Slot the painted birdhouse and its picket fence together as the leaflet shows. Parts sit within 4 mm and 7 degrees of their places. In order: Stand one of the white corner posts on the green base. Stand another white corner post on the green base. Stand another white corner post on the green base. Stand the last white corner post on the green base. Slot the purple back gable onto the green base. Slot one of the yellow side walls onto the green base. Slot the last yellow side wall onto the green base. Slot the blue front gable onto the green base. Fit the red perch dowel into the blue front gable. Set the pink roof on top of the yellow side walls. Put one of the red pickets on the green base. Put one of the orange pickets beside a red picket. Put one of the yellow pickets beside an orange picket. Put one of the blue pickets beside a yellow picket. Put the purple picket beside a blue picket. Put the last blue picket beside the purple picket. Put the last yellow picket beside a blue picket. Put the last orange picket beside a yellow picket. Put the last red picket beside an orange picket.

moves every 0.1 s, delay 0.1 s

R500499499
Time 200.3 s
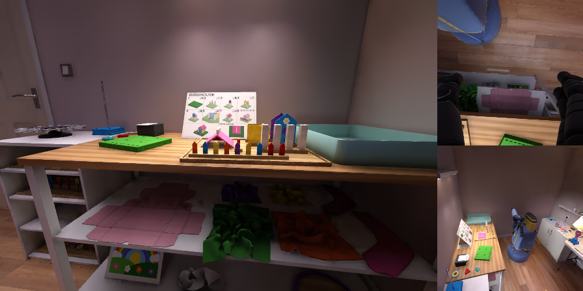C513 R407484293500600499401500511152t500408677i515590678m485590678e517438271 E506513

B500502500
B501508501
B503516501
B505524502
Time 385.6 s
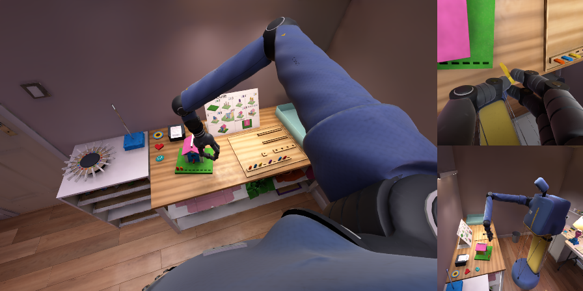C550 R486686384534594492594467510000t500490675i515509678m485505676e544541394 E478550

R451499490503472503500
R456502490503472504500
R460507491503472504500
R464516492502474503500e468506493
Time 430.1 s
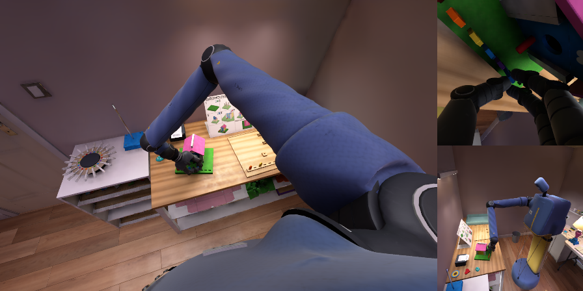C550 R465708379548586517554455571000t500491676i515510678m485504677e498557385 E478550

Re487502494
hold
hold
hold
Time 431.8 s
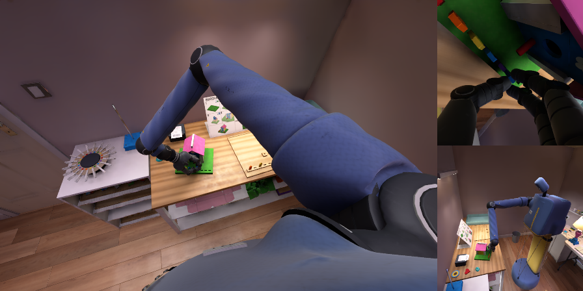C550 R464708379552584518552452571000t500491676i515510678m485504677e490556381 E478550

R499503499
R499504500t500504499i500494498m500498499
R499502500501500499500t500501499i500498499m500499499
Rt500499500i500501500m500501500
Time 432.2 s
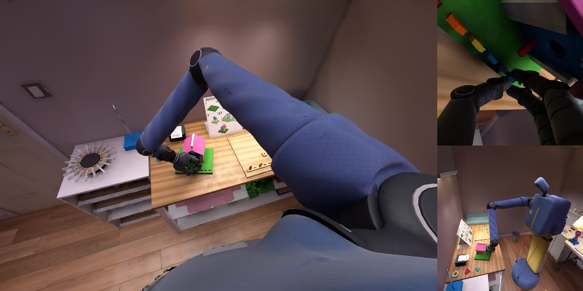C550 R464710379552583518554451569000t500491676i515510678m485504677e489558381 E478550

Rt500498500i500502500m500502500
Rt500497500i500503500m500504500
Rt500496500i500504500m500505500
Rt500492500i500507500m500510501
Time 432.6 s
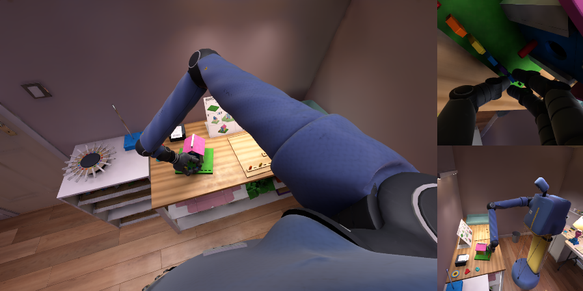C550 R464710379553583519554450568000t500489676i515512678m485506677e488558380 E478550

R500499498t500495500i500505500m500509501
Ri500502500
hold
Rm500502500
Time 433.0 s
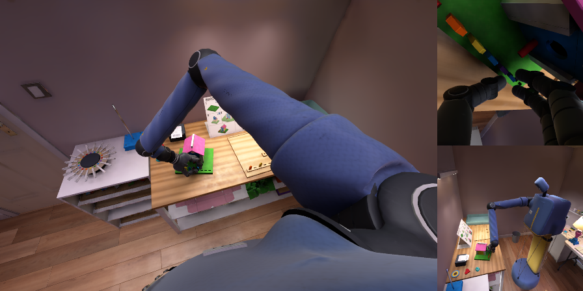C550 R464710379553583519554450568012t500482676i515518678m485515678e488558380 E478550

hold
Rt500499500
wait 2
R499486498e500487500
R502474498
R515466500500499500500e506459504
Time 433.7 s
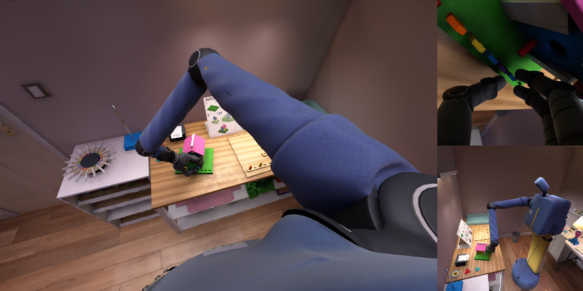C550 R464708379553583519554450568013t500481676i515517678m485517678e488556380 E478550

R531466501499498500500e523464510
R546469503498496500500e543471517
R557476504498494500500e550477518
R561478506498493499500
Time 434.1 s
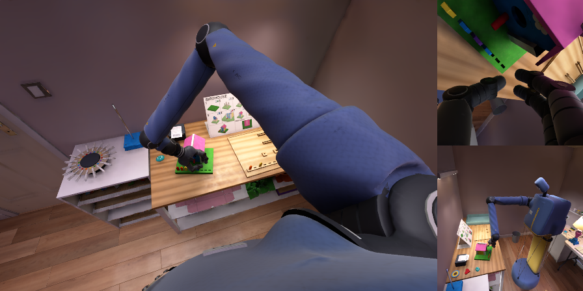C550 R476694380552583520551451571013t500481676i515517678m485517678e499540385 E478550

R561481504497493499500
R561485503497494499500
R562488504498493499500
R562495505498493498500e551489507
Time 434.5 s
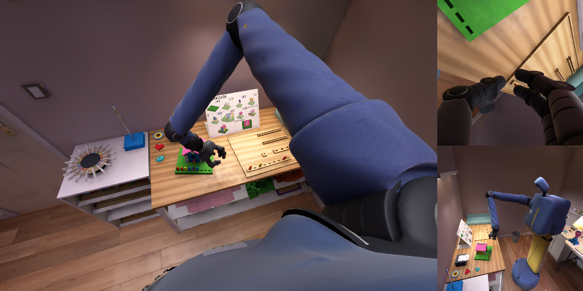C550 R502688382549584523543454578013t500481676i515517678m485517678e521531390 E478550

R563501504498493498500e550495505
R563507504498493499500e561507505
R561513504498493499500e575520505
R560517504498493499500e579527501
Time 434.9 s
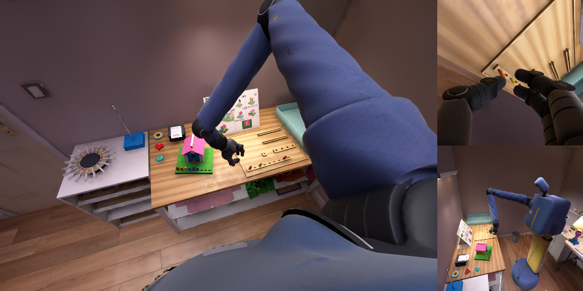C550 R530688385548584525533456583013t500481676i515517678m485517678e545528393 E478550

R559519504498493499500e579530495
R554519503499494499500e573528491
R547517503500495499500e564522488
R532516502500497499500e544520490
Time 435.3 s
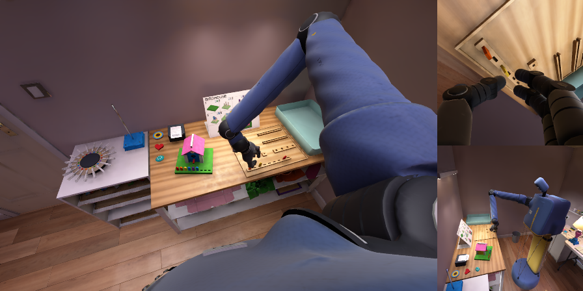C550 R554696387546585527525459588013t500481676i515517678m485517678e577540391 E478550

R517516500
R505509499e514515496
R501503499
hold
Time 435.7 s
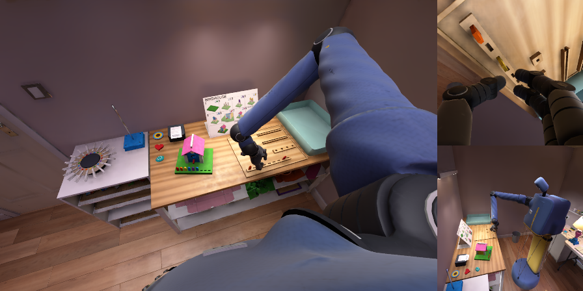C550 R564703388546584528522459588013t500481676i515517678m485517678e589547388 E478550

hold
R499506499e507512498
R499513499e512523496
R500516499e511522497
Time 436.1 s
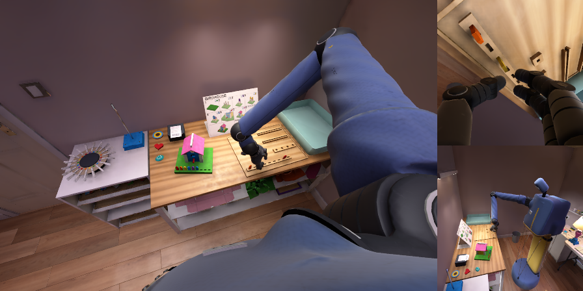C550 R564704389546584528522458588013t500481676i515517678m485517678e591549388 E478550

R500515499e505517498
R499507499e502506500
hold
R499498498
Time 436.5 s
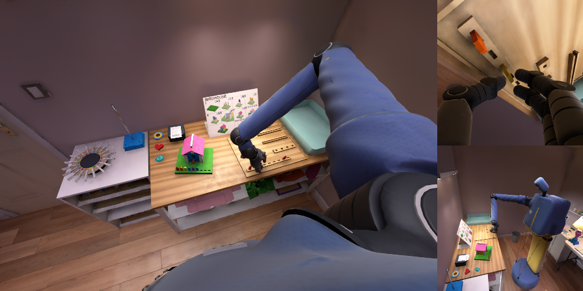C550 R564711388546584528522459588013t500481676i515517678m485517678e592556387 E478550

Rt500503500i500496500m500496500
Rt500504500i500495500
Rm500495500
Rt500504500i500495500m500495500
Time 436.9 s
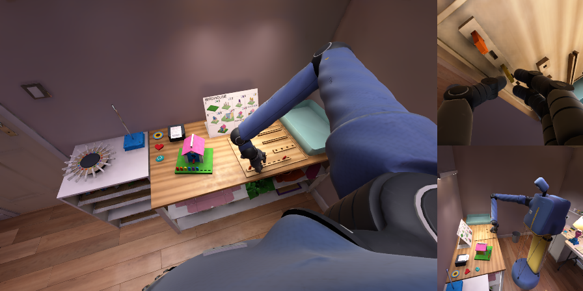C550 R564710388546584528522458588009t500484676i515515678m485515678e592556387 E478550

Rt500504500i500495500m500495500
Rt500504500i500495500m500495500
Rt500504500i500496500m500496500
Rt500501499i500499499m500499499
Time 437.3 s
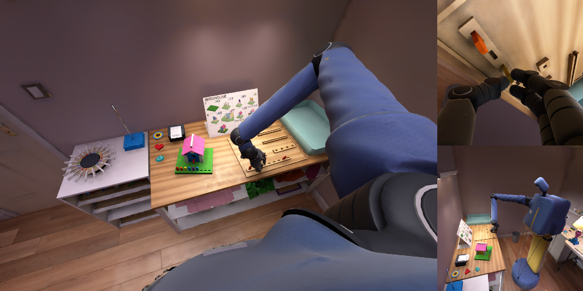C550 R564710388546584528522458588000t500488676i515510678m485509678e592556387 E478550

Rt500503498i500497498m500498499
Rt500505497i500494497m500497498
Rt500506497
R500497499m500497499
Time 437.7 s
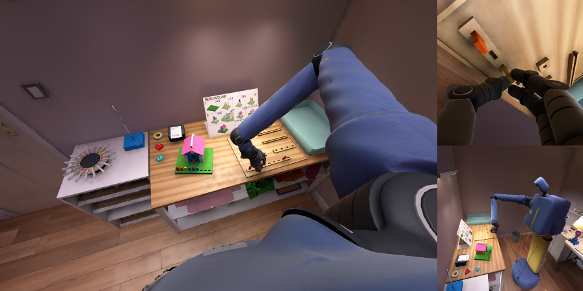C550 R564710388546584528522458588000t500489676i515509678m485506677e592556387 E478550

R500487499t500505498
R497476498
R482471496500500501500i500494498
R465472494500502502500
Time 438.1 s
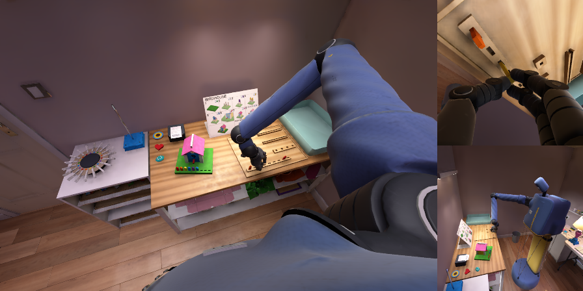C550 R564706388546584528522458588000t500490675i515509678m485505676e594553387 E478550

R451473494500504504500i500493497
R445475493499506506500e474486507
R444477493499507507500e472487507
R443478493500507507500
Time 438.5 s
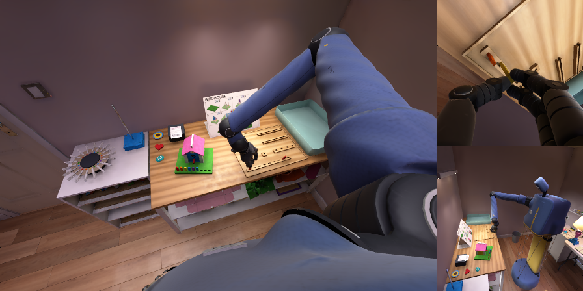C550 R545694386542587526529460587000t500490675i515509678m485505676e584546390 E478550

R441484492500508508500
R441491491500508508500
R440497492501508508500e469504504
R439504492501507509500e467508504
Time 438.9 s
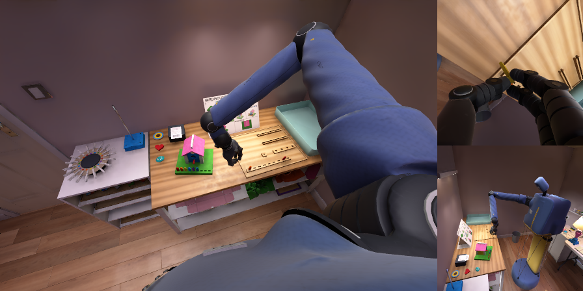C550 R520689383535591521543464583000t500490675i515509678m485505676e570545393 E478550

R441510492501507508500
R442514493502507508500
R444519492502507508500
R448518492502506507500
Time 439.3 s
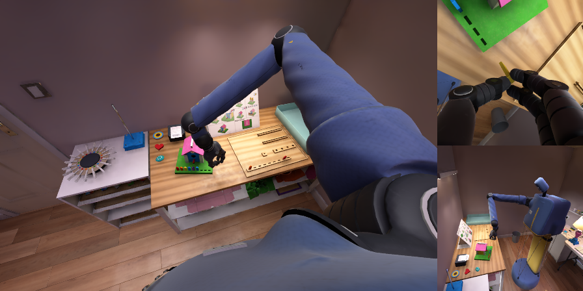C550 R494692380526594520556468577000t500490675i515509678m485505676e553548394 E478550

R457518493501504505500
R469518495501502503500e479516499
R484516498e488511499
R494512499e499510500
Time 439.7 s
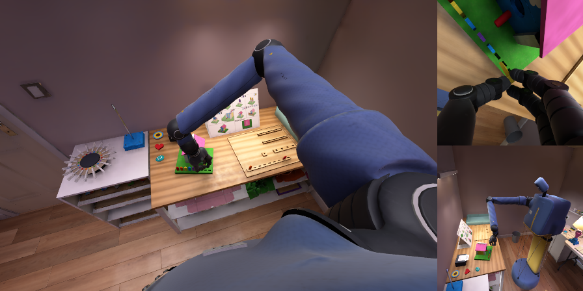C550 R476701378521596520563471572000t500490675i515509678m485505676e540557394 E478550

R500507499e503507500
hold
hold
hold
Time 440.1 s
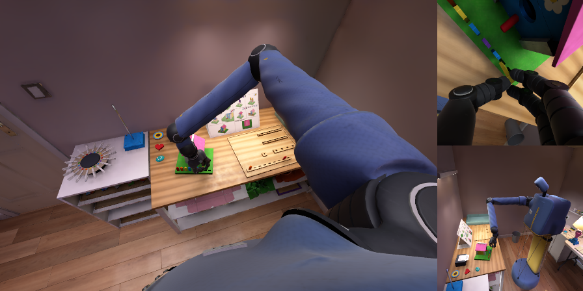C550 R474705378520596520563472572000t500490675i515509678m485505676e538560393 E478550

R498501500500501499500
R498503501500502498500
R498503501
R499502500
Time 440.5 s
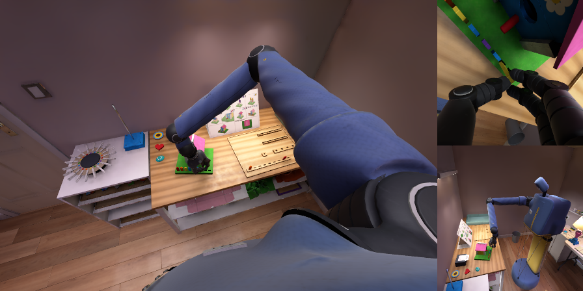C550 R474706378522596520564471571000t500490675i515509678m485505676e537561393 E478550

R500501499
R500501499
R499501499500500497500
R498501499500500494500
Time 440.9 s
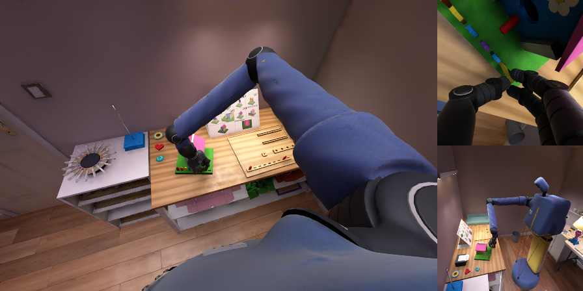C550 R474707379522596519564471571000t500490675i515509678m485505676e536562393 E478550

R495500499500501491500e463497495
R493499499500501488500e445490491
R491499500501501486500e433487486
R491499499501502485500e433491482
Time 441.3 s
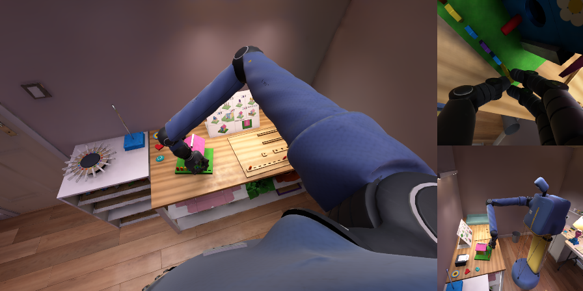C550 R473708379534592519561463571000t500490675i515509678m485505676e521560391 E478550

R492499499500502486500e438495480
R493499500500501488500e447497480
R496500500500501493500e468501487
hold
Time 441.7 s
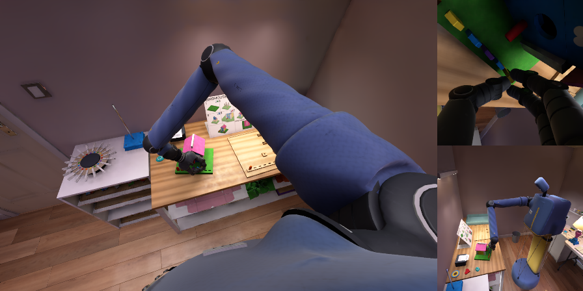C550 R471708379552583518554452569000t500490675i515509678m485505676e496556384 E478550

hold
hold
hold
hold
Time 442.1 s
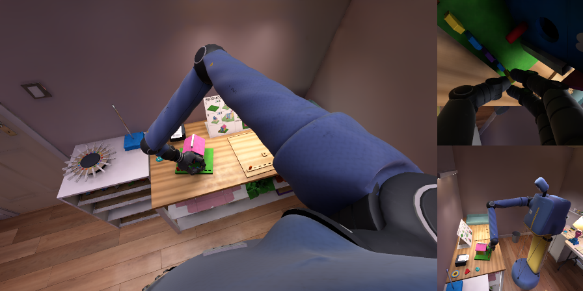C550 R470708379554582518553451569000t500490675i515509678m485505676e493556382 E478550

hold
hold
hold
hold
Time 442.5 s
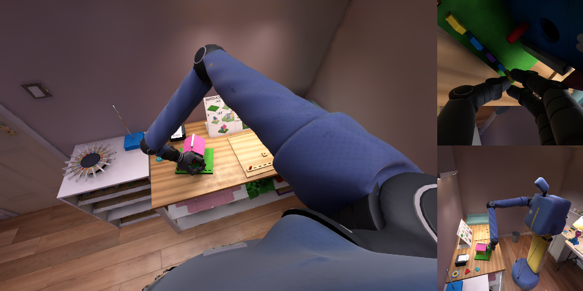C550 R470708379554582518553451569000t500490675i515509678m485505676e493556382 E478550

R499498499
hold
hold
hold
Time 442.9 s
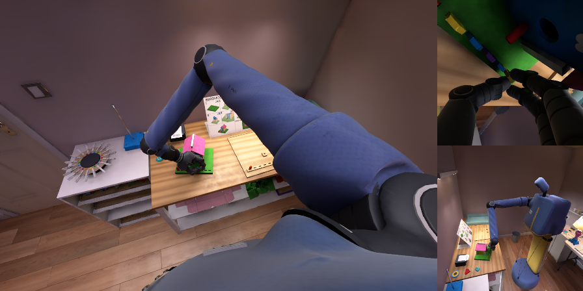C550 R470708379554582518553451569000t500490675i515509678m485505676e493556382 E478550

hold
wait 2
R500500498502499499500t500504499i500492497
R500502498504499499500
R499504499
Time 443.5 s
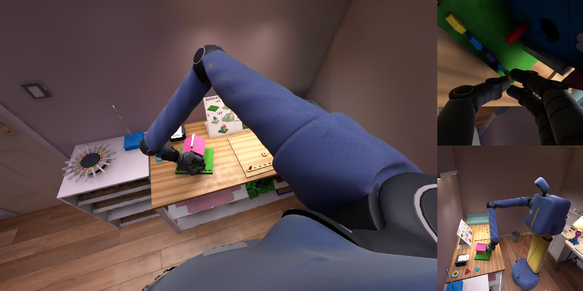C550 R470709379554582519552449569000t500490675i515508678m485505676e492556382 E478550

R500504500t500503499i500495498
R500502500t500501499i500498499
Rt500499500i500501500m500501500
Rt500498500i500502500m500503500
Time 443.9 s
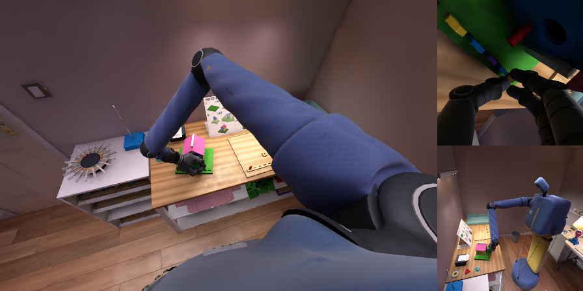C550 R470710379554581521552448568000t500489676i515509678m485504676e491558381 E478550

Rt500497500i500503500m500504500
Rt500496499i500504499m500505500
Rt500493500i500507500m500508501
Rt500495501i500505500m500508501
